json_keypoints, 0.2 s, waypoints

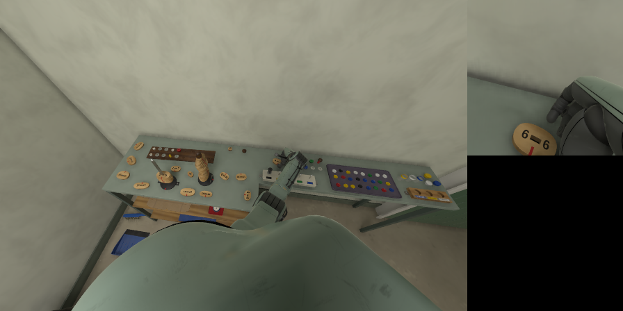R 344 -662 23, 22 10 -97, 42 -91 0, 36, tips 20 18 137, 20 94 139, 8 53 90, -13 48 79. Base. Head -40 54. Camera 87 -47 886, 46 -38 -81, -64 -77 0
{"arm": {"points": [317.8, -674.7, 139.7, 332.3, -636.9, 23.3, 356.0, -687.9, 23.3], "thumb": [20.0, 18.2, 137.2], "index": [20.4, 94.4, 139.0], "middle": [7.8, 52.8, 89.5], "ring": [-13.3, 48.3, 79.4]}, "base": [0.0, 0.0, 0.000], "head": [-0.691, 0.936]}

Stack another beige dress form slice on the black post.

{"arm": {"points": [321.2, -671.8, 119.3, 336.1, -635.8, 2.9, 358.6, -682.4, 2.9], "thumb": [20.1, 20.6, 135.3], "index": [20.2, 91.7, 137.1], "middle": [7.8, 52.8, 89.7], "ring": [-13.3, 48.3, 79.3]}, "base": [0.0, 0.0, -0.001]}
